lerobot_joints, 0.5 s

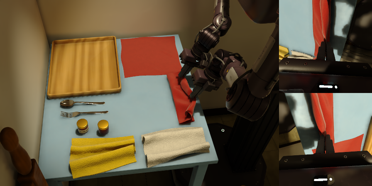R joints -8 41 -74 104 36 -51 -43, 245 -121 63, 42 1 -91, 91 0 42, 2. L joints 29 22 -116 97 23 -74 2, 225 5 67, 42 0 -91, -91 0 -42, 2. Torso joints 943. Base. Camera 548 810 1039, -8 -65 -75, -99 12 0
{"right_j1.pos": -8.1, "right_j2.pos": 40.5, "right_j3.pos": -73.8, "right_j4.pos": 104.3, "right_j5.pos": 35.9, "right_j6.pos": -51.1, "right_j7.pos": -42.8, "right_grip.pos": 2, "left_j1.pos": 28.8, "left_j2.pos": 22.0, "left_j3.pos": -116.4, "left_j4.pos": 96.8, "left_j5.pos": 23.4, "left_j6.pos": -73.9, "left_j7.pos": 1.9, "left_grip.pos": 2, "t1.pos": 943.3, "forward.pos": 0.0, "left.pos": 0.0, "turn_left.pos": 0.0}

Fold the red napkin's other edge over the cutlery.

{"right_j1.pos": -9.0, "right_j2.pos": 35.7, "right_j3.pos": -80.2, "right_j4.pos": 93.1, "right_j5.pos": 48.1, "right_j6.pos": -39.8, "right_j7.pos": -45.3, "right_grip.pos": 3, "left_j1.pos": 31.0, "left_j2.pos": 12.1, "left_j3.pos": -132.6, "left_j4.pos": 85.1, "left_j5.pos": 35.0, "left_j6.pos": -74.2, "left_j7.pos": 7.9, "left_grip.pos": 3, "t1.pos": 943.4, "forward.pos": 0.0, "left.pos": 0.1, "turn_left.pos": 0.0}
